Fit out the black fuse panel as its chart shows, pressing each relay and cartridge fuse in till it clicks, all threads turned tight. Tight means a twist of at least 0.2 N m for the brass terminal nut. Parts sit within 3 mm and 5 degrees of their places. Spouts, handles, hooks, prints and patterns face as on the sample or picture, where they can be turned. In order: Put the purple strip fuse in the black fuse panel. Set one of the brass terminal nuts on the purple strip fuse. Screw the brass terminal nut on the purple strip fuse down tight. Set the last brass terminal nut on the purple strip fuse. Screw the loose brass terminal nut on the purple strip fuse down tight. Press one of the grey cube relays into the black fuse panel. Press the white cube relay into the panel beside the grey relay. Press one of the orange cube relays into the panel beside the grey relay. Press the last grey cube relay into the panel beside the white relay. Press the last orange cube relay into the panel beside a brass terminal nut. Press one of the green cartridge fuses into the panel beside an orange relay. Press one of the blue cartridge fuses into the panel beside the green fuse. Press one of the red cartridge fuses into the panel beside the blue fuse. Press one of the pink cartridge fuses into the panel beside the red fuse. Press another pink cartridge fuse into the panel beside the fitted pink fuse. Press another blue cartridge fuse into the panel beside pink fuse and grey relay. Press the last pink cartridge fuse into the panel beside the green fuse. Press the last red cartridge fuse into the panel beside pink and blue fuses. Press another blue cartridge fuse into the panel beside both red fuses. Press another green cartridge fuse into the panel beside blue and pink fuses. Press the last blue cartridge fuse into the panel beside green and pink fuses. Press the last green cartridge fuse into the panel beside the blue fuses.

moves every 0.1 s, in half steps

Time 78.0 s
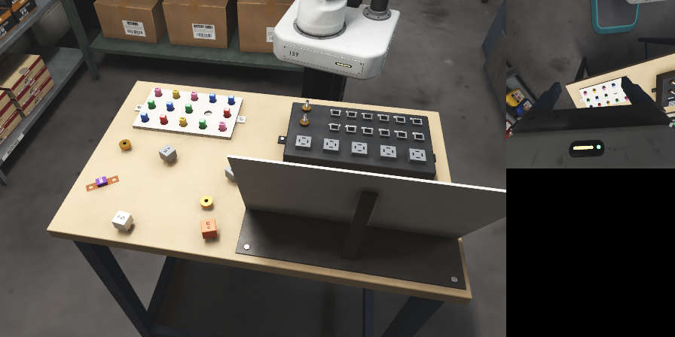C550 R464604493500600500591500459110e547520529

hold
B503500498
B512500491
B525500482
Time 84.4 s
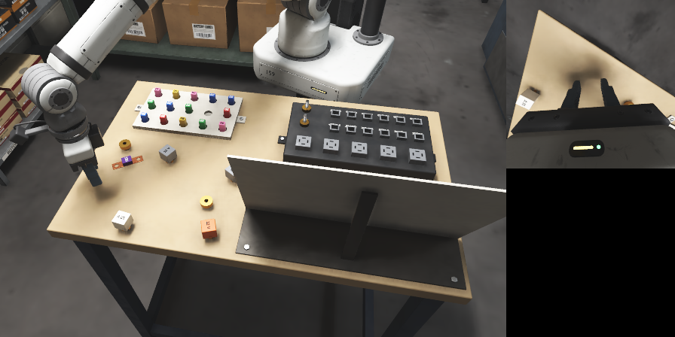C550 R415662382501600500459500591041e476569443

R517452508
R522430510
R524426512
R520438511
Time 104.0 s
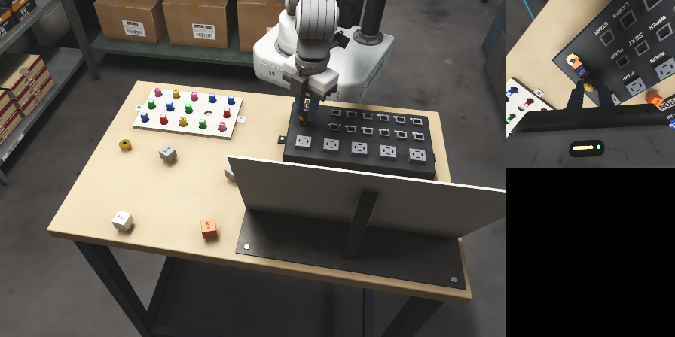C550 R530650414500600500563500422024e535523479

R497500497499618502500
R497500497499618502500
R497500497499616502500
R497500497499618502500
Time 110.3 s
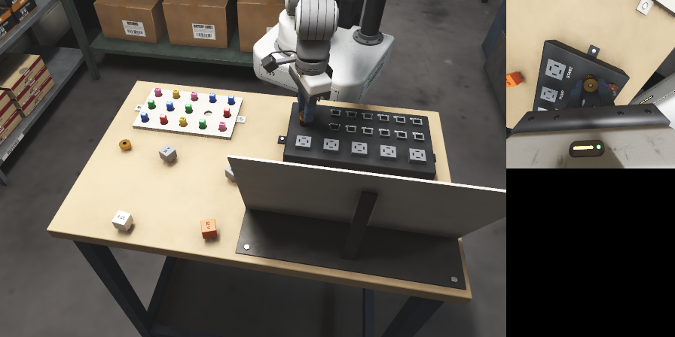C550 R529650414500600500479500598025e535523478

R501500498500616500500
R501500498500616500500
R501500498500616500500
R501500498500616500500
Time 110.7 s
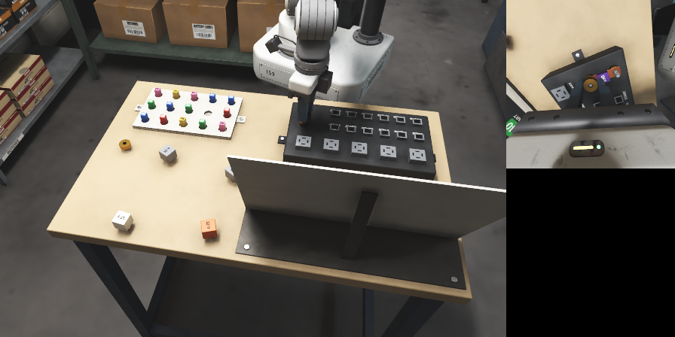C550 R529650414500600501555499583025e535523478

R500500497499616502500
R500500497499616502500
R500500497497616500500
R500500497497616500500
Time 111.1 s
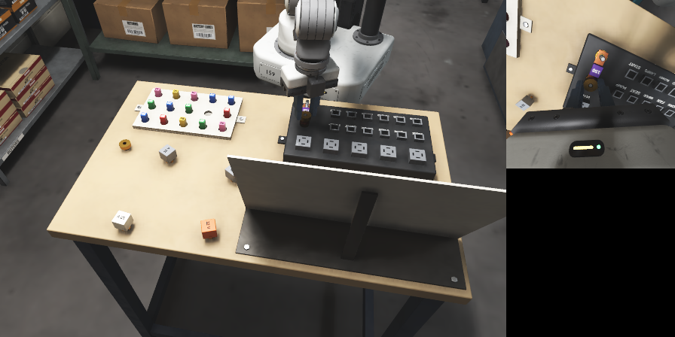C550 R530650415500600500598499518025e535523478

R500500497499616502500
R498500496500616500500
R498500496500616500500
R498500496499616502500
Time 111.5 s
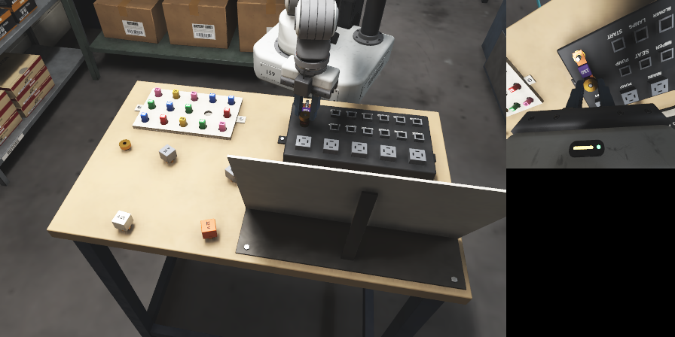C550 R530650414501600500582500442025e535523478

R497500497499616502500
R497500497499616502500
R497500497499616502500
R497500497499616502500
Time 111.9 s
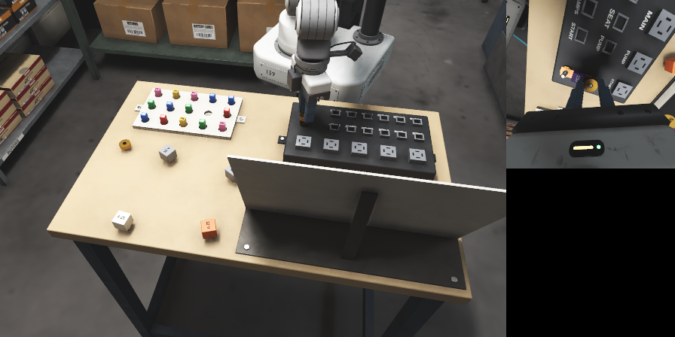C550 R530650414500600500516500401025e535523478

R497500497500616500500
R497500497500616500500
R496500499499616502500
R497500500500614503500
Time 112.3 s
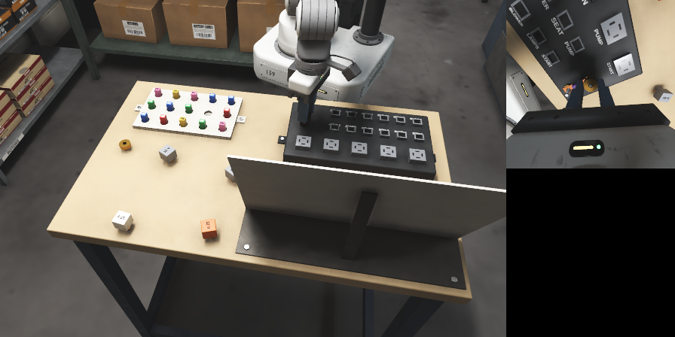C550 R530650414500600500440500420025e535523478

R497500500500616500500
R497500500500602500500
R497500500500580500500
R497500500502550501500
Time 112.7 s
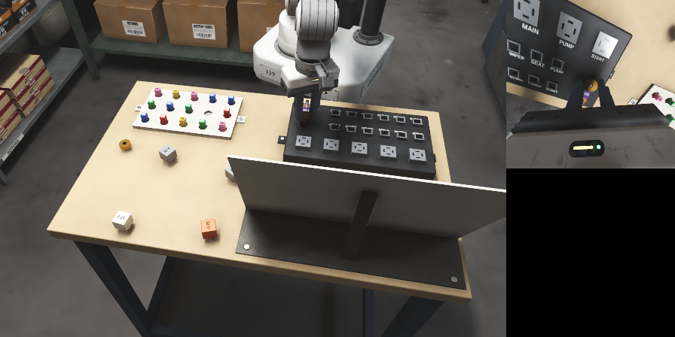C550 R530650414500600500403500477025e535524478

hold
R497500500499506502500
hold
hold
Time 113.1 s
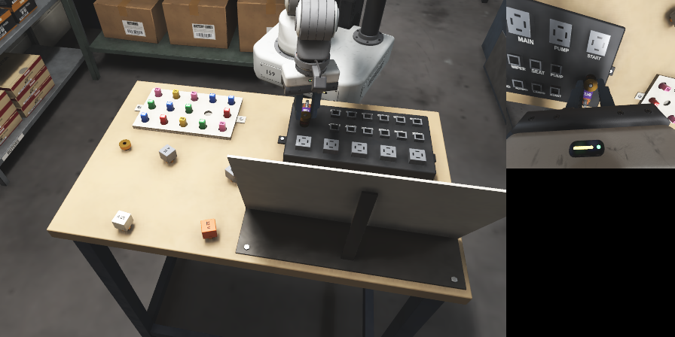C550 R530650414500600500401500487025e535523478

R500500500500500500500
hold
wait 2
R500500500500500500510
R500500500500500500509
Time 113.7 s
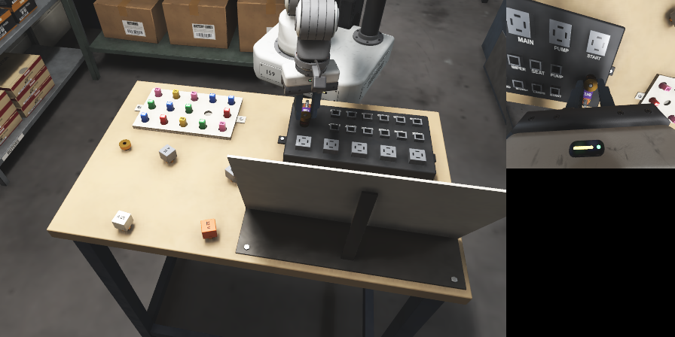C550 R530650414500600500401500488029e535523478

hold
hold
R500500500500496500500
R499500502502474501500
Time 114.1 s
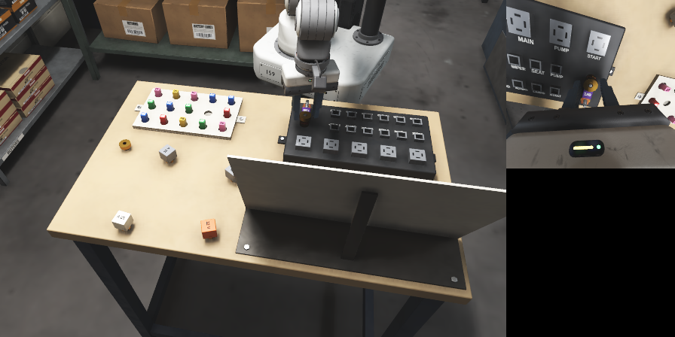C550 R530651414500600500401500486034e535523478

R499500502502446501500
R500500500500418500500
R500500500500398500500
R500500500500388500500
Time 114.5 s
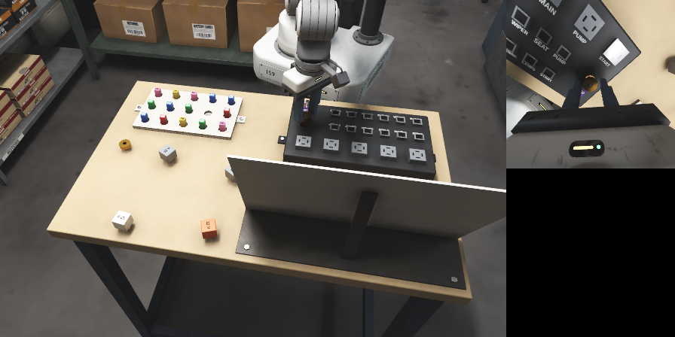C550 R529651414500600500426500433034e535524478

R500500500500384500500
R500500500500384500500
R500498500500384500500
R500498500500384500500
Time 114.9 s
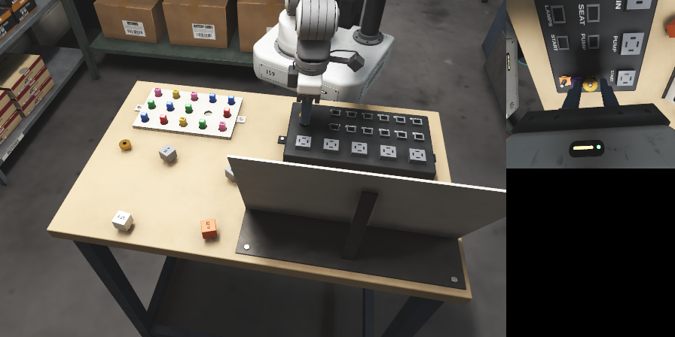C550 R530651414500600499496499400034e535523478

R500500500500384500500
R500500500500384500500
R500500500502384501500
R500500500502384501500
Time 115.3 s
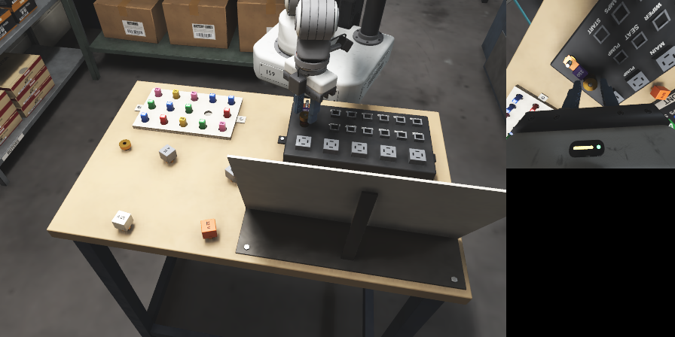C550 R529651414500600499569500428034e535523479

R500500500500384500500
R500500500501386498500
R500500500500386500500
R500500500500384500500
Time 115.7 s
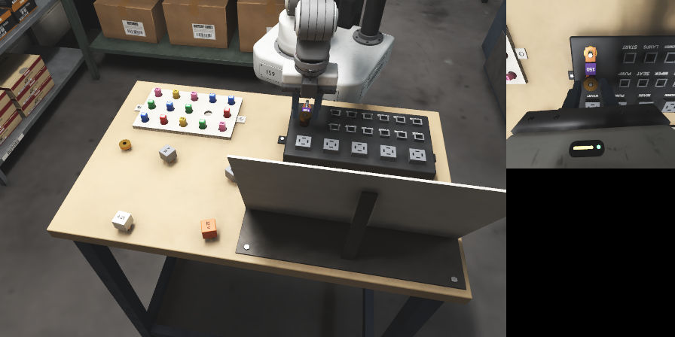C550 R530651414500600499600500499034e535524478

R500500500500384500500
R499498502500384500500
R500500500500384500500
R500500500500384500500
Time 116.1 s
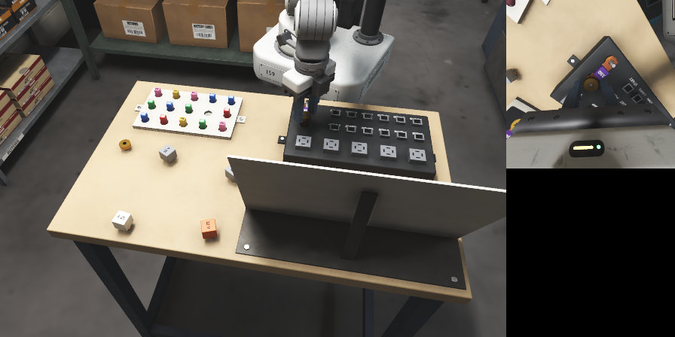C550 R530651414501600500571500571034e534523478

R500500500502384501500
R500500500500384500500
R500500500500384500500
R500500500500384500500
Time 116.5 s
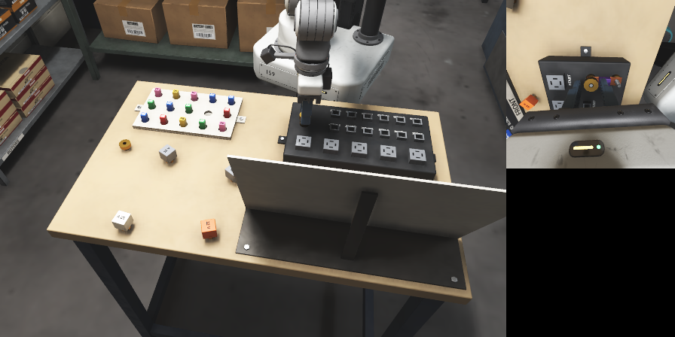C550 R529651414500600500498500600034e534524478

R500498500500386500500
R500498500500404500500
R500500500500430500500
R500500500500460500500
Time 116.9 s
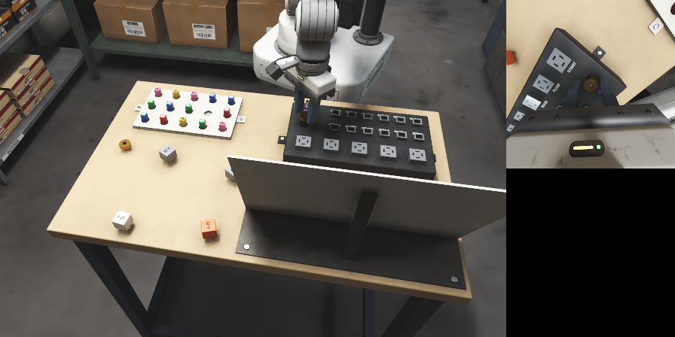C550 R530651414500600501442499581034e535524478

hold
R499498502500496500500
R500500500500500500466
R500500500
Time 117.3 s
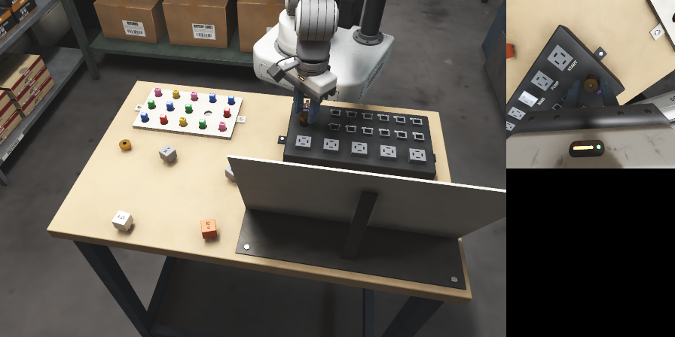C550 R529651414500600501439500579031e535524478

hold
hold
R500500500500502500500
R500500500500524500500
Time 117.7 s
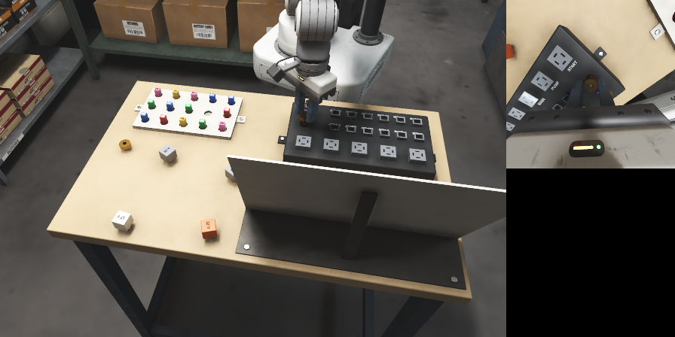C550 R529651414500600501440499580025e535524478

R500500500500552500500
R500500500500582500500
R500500500499602502500
R501500498499612502500
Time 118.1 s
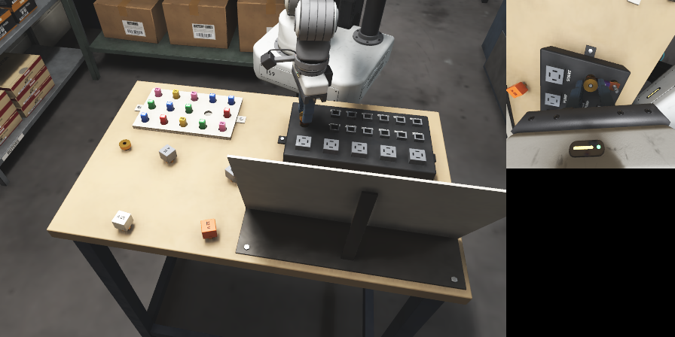C550 R529651414500600501495499600025e535524478

R501500498500616500500
R501500498498616499500
R501500498498616499500
R501500498497616500500
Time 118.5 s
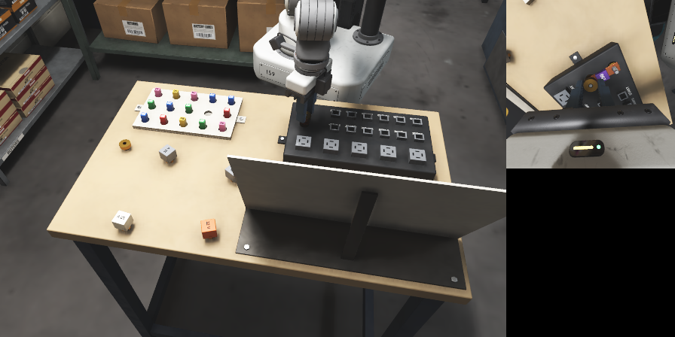C550 R529651414501600501568499574025e535524478

R500500497499616502500
R500500497499616502500
R500500497499616502500
R500500497497616500500
